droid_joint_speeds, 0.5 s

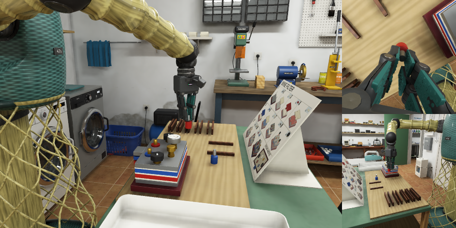R joints 95 33 71 103 89 73 125, 724 -61 1016, 2 -1 -100, -82 -57 -1, 11. Torso joints 812. Base. Camera 793 -949 1266, -14 95 -27, 99 14 0

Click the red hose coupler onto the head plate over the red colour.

[0.11, 0.48, -0.06, 0.43, -0.05, 0.05, -0.24, 1.00, 0.006, 0.000, 0.000, 0.000]
